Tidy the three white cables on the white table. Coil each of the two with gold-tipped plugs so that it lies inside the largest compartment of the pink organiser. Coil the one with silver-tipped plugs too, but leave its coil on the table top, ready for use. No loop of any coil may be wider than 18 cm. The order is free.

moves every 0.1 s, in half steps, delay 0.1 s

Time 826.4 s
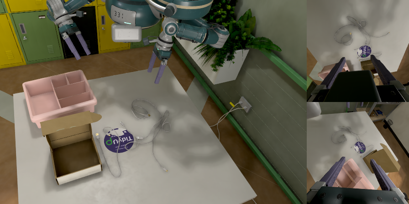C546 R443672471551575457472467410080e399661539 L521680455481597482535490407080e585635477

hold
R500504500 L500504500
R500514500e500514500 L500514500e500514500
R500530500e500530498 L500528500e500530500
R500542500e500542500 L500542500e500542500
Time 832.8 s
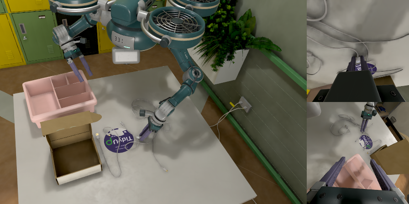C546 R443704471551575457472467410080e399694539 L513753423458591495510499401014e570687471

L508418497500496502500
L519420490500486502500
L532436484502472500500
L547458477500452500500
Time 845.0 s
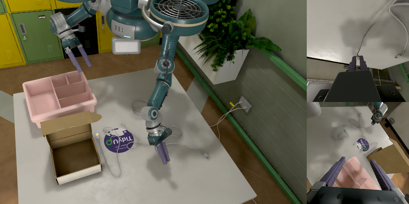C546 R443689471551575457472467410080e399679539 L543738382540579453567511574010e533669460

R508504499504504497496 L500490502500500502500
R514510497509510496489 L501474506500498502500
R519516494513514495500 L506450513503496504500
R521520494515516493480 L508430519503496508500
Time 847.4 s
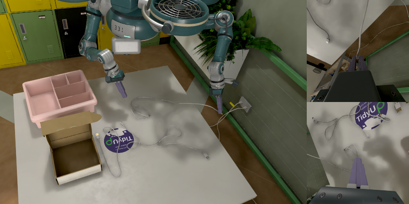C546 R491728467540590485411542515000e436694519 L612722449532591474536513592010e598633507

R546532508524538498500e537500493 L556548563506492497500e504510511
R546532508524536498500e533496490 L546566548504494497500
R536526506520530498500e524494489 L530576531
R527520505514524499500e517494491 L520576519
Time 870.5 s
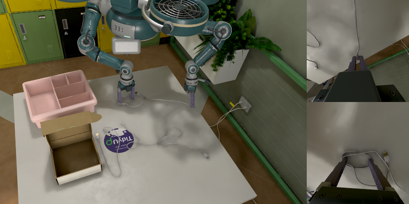C546 R490754486500600501586500550066e439677502 L583745476521595476526518595010e599643506

R500462498519500492500
R500454500521504492500
R500456500517520495500
R500464500514540501497
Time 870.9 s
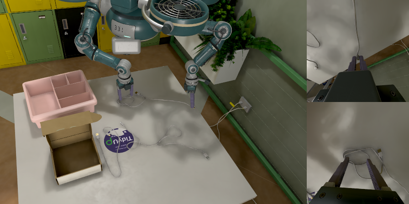C546 R490746486506599514588488546056e437674500 L583745476520595476526518595010e599643506

R502478500512570508500
R502492500509594515500
R500500502510608519500
R498502500510612521497
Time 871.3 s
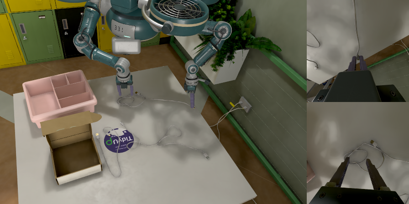C546 R490742486508598517599493492053e436673500 L583745476520595476526518595010e599643506

R500502500508612521500
R500500500508610521500e504518511
R500500500508610519500
R500500500508610519496
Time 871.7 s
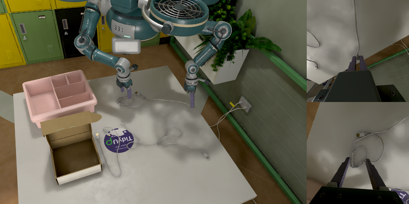C546 R490742486507598518570507429050e437676502 L583745476520595476526518595010e599643506

R500500500508610519500
R500500500510610519500
R500500500510610519500
R500500500508612521496
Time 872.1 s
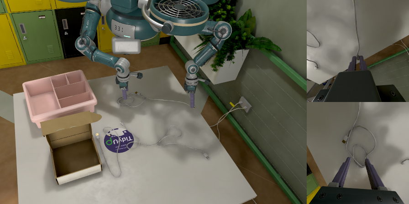C546 R490742486508598518485519403046e438679504 L583745476520595476526518595010e599643506

R500500500508610521500e511522514
R502500500508610519500
R500500500508610519500
R500500500508608519496
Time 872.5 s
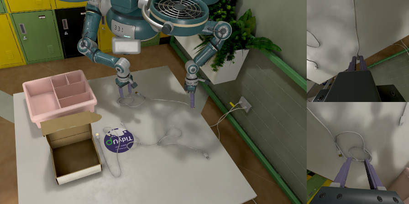C546 R490742486508598517417516447042e439683507 L583745476520595476526518595010e599643506

R500500500510610521500
R502500500510602519500e507508507
R500500500504566511500
hold
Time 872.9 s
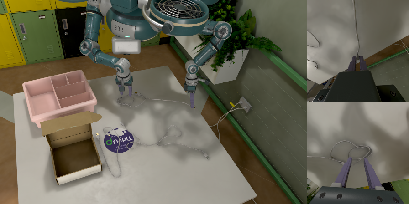C546 R490742486508598518402505519038e441686509 L583745476520595476526518595010e599643506

R500502500500504502500
hold
hold
hold
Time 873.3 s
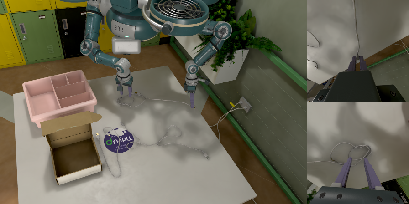C546 R490742486507598518403503524038e441686509 L583745476520595476526518595010e599643506

R500500500503544508500e498502502
R500500500506582513500e498500500
R500500502504564511500
R500500500501524506500
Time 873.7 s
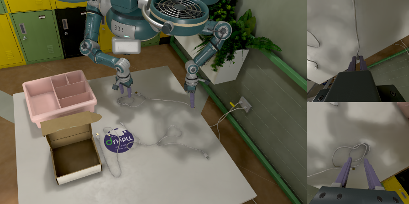C546 R490742486508598517417497556038e441687509 L583745476520595476526518595010e599643506

R500500500
hold
R498500500500506500491
R498504500503542506500 L500500498
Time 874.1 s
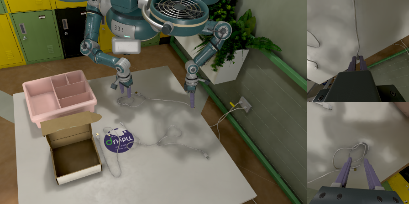C546 R490742486507598517420495560038e441687509 L583745476520595476526518595010e599643506

R496508501505580513483e499504504 L497500496
R496510499503598518500e499506506 L497500496500502502500
R493510497504600520476e502510510 L497500496
R496510501505602517500e506514513 L498500498
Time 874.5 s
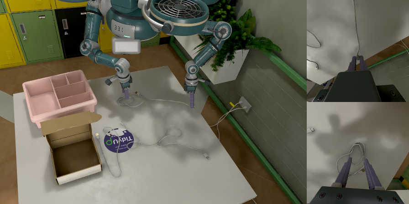C546 R489743486507599515466488593038e441688510 L583745475519595476527518595010e599643506

R496510499503600516470 L495500497500502502500
R496510499503594514500 L495500497
R496510499503588514500e521524527 L498500498
R496516501498564511500e529528537 L497500496
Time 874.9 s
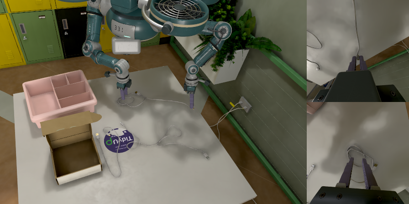C546 R488746485506599513537485592022e443691514 L582745475518595476528518594010e599643506

R498528502489528508500e521526537 L497500496500502502500
R500532500485506509500e512520530 L495500497
R500530500485500509500e509516525
R500522500489500504500e506510519 L497500496500502500500
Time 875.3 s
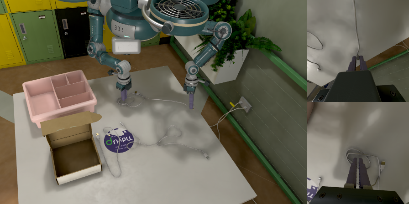C546 R488751486502600505556494583005e447696521 L581745474517596476528518594010e599643506

R500516500492500503500 L495500497500502502500
R489510496494500503500 L495500497
R473504495498500500512 L497500496
R473500499 L497500496500502502500
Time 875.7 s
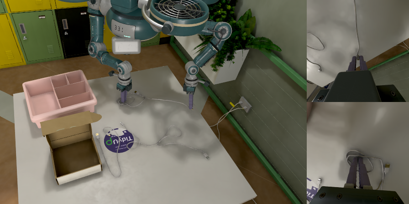C546 R486754485500600500556500583005e447698524 L581745473516596476529518594010e599643505

R491500504500500500524
R506500509 L502500502500500500500
R510500508500498500536
R509500506 L498500500
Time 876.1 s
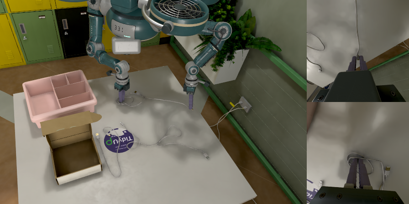C546 R484754486500600500556500583005e445698525 L580745473516596476529518594010e599643505

R511500504500500500540
R511500502500500500540
R510500500500500500540
R510500500500500500540
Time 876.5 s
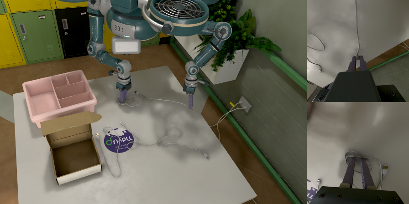C546 R487754487500600500556500583021e446698525 L580745473516596476529518594010e599643505

R512500498500500500540
R513500495500500500540
R513500494500500500534
R509500496
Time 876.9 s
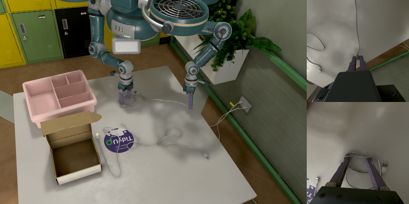C546 R489754486500600500556500583053e448698524 L580745473516596476529518594010e599643505

hold
L508500499499500496500
L520500496499500492500
L526500495498498490500
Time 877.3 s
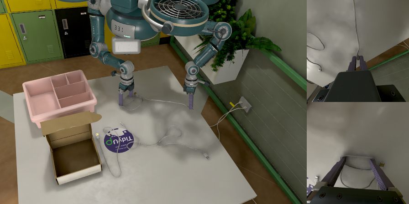C546 R490754486500600500556500583076e449698524 L581745473517596476530518594010e599643505

L524500498499498492500
L518498497499500494500
hold
L508500499
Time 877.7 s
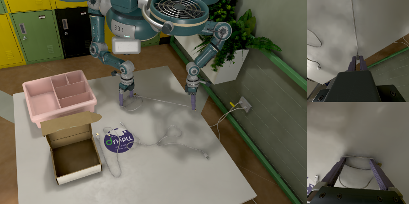C546 R491754486501600500556500583075e450698524 L584745472521595476530518594010e599643505

hold
hold
hold
hold
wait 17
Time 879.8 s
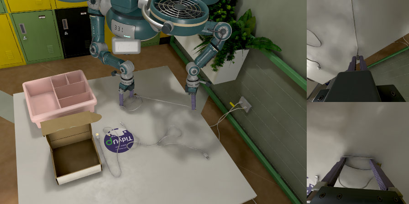C546 R491754486501600500557500582076e450698524 L585745472521595476530517594010e599643505

hold
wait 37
R494502501500456502500 L486500503501500506500
R496502501500414502500 L466500504503502514500
R494502499500396502500e471480465 L456500504503504518500
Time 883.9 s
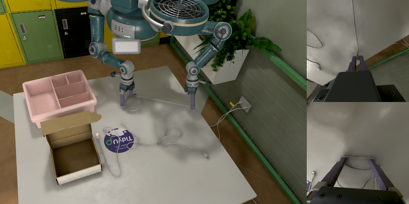C546 R491754486501600500539500592075e449697523 L582745473518596476530518594010e599643505

R494500501500396502500e468472457 L456500502503506518500
R494500501500394502500 L457502500504506520500
R494502501500394502500e477470466 L461502499504506520500
R494502501500394502500 L465502498503506518500
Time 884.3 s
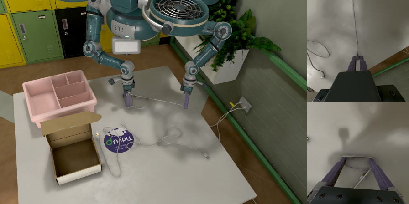C546 R491754486501600500466501594075e443692515 L572746473503598479531520593010e599643505

R492502501500394502500 L468502494505508515500
R494502501500394502500 L476502490504508511500
R494500501500396502500 L482502489502508510500
R494500501500396502500 L483500487501510508500
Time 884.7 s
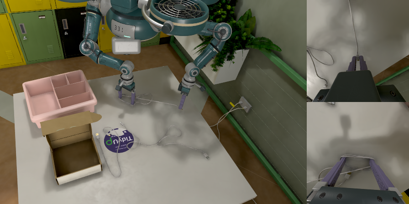C546 R491754486501600500411501545075e441687510 L565746472491598482534520592010e598643503

R494502501500394502500 L481500483503510508500
R494502501500394502500 L474500482506512509500
R496500501500396502500 L466502484507514515500
R496500501500396502500e500484488 L456502484508516519500
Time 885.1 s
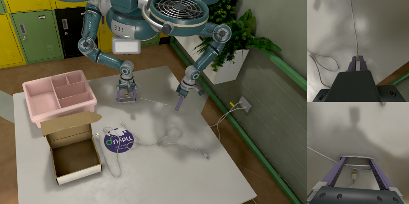C546 R491754486501600500404500471075e440682505 L560746469482597486540520589010e597644499

R494502501500396502500 L450500483510516521500
R494502501500394502500 L444500484512518522500
R494500501500394502500 L440500483514520522500
R494500503500396502500 L438500483514520520500
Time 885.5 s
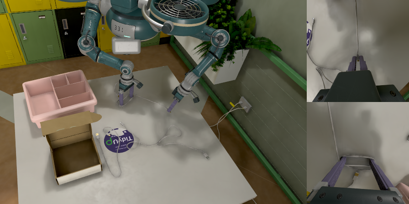C546 R491754486501600499442500418074e440678503 L550747467468595496546520586010e595647493

R494502503502394502500 L438500483513520518500
R496502503502394502500 L444500482513522514500
R496502503500392502500e503490493 L445500480510524510500
R496500503500392502500e500498498 L449500477510524508500
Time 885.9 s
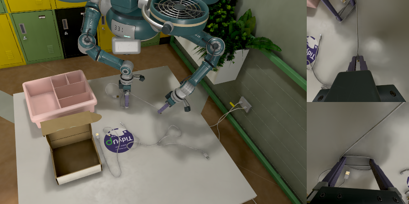C546 R490754486500600500522500403075e440674500 L536747463456589514558517579000e590653484

R498500500500400500500 L456500480507524507500
R500500498500442500500 L475498488503516504500
R502500500500480500500 L491500496
L500500500500500500500
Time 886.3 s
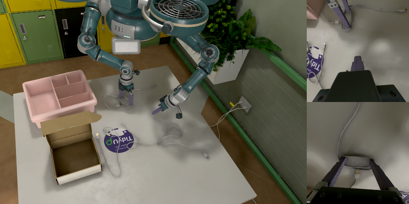C546 R490754486500600500571500429075e440673499 L528747460455586524568516571000e584658476

L500500500
hold
hold
hold
